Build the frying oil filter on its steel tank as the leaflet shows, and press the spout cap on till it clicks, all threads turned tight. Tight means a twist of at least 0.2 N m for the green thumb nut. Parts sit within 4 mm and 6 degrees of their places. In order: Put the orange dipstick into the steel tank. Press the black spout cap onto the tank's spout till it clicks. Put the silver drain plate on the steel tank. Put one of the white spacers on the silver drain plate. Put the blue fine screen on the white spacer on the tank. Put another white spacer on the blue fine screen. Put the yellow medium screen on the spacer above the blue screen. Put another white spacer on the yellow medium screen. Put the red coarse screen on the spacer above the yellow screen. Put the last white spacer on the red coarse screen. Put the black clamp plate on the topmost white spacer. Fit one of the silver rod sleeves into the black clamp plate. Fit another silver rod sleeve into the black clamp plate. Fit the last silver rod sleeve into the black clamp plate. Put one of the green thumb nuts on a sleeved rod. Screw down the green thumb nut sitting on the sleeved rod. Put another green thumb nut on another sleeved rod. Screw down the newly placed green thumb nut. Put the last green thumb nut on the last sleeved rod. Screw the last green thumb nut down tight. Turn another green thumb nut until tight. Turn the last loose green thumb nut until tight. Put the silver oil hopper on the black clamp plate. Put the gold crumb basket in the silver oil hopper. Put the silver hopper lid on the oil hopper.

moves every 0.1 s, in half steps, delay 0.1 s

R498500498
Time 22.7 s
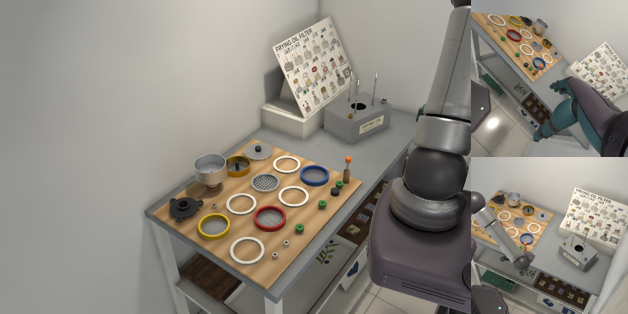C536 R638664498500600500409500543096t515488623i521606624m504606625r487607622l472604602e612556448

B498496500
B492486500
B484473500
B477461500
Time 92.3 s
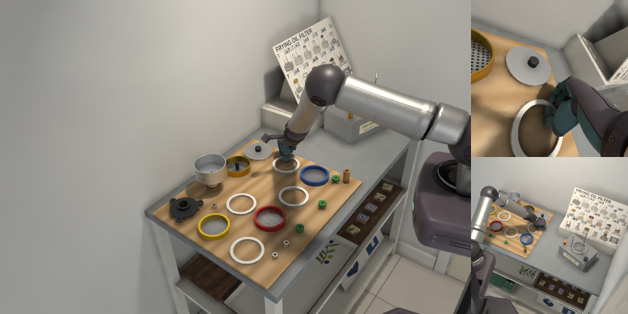C536 R528725553500600500483500599000t518535606i519555607m506543571r490540564l479539558e546608468

R502470498m500500497r500500497l500500498
R502460500m500500497r500500497l500500498
R504466500m500500497l500500498
Rm500500497r500501497l500501498
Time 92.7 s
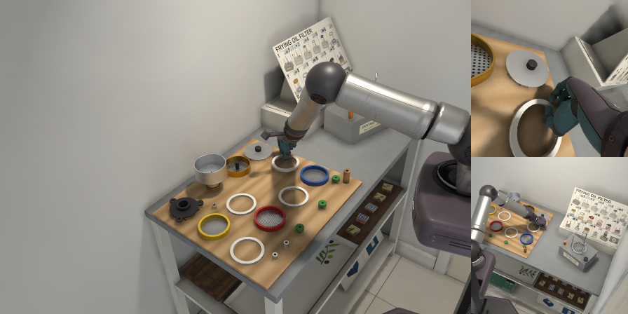C536 R528721553500600500483500599000t518535606i519555607m507544567r490540560l479540554e546604466

hold
Rm500501498l500501498
hold
Rm500501498r499501499l500501499
R502482500
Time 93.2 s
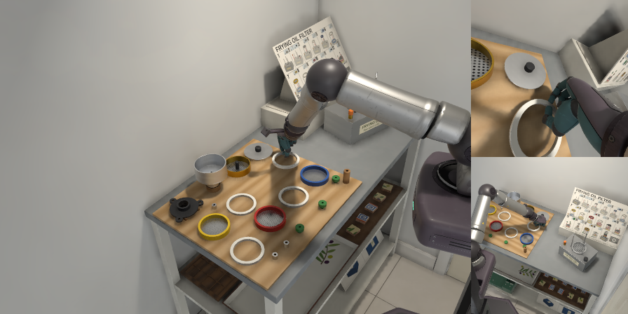C536 R528719553500600500483500599000t518535606i519555607m507545563r490541557l478541551e546604466

R504454502
R513420507r500502499
R525396516500502500500e514440477
R542386529500504500500e521436484
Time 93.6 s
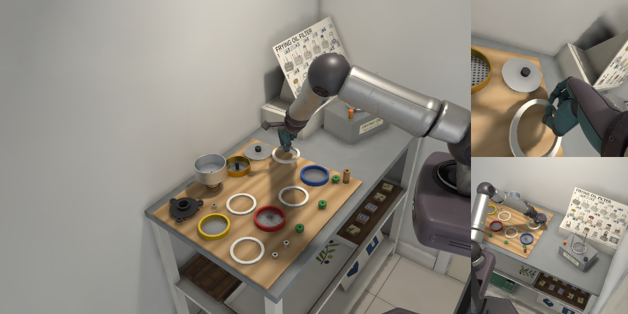C536 R529708554500600500483500599000t518535606i519555607m507545562r490543556l478542551e548597463

R557390540e528440496
R570400549500506500500e537444513
R583414558500506500500e544450529
R591426565498506500500e549458540
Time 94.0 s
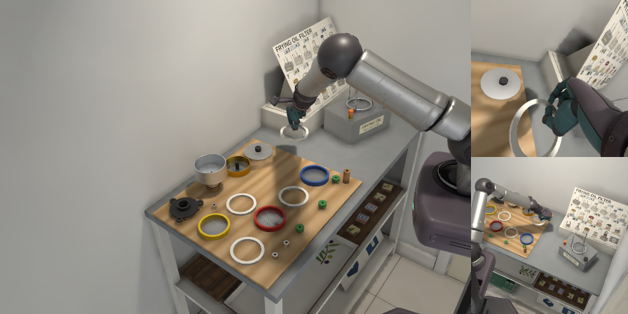C536 R538692560500600501486499599000t518535606i519555607m507545562r490543556l478542551e552588463

R598434569498506500500
R600440570500506500500
R600442570500506500500
R600442570500506500500
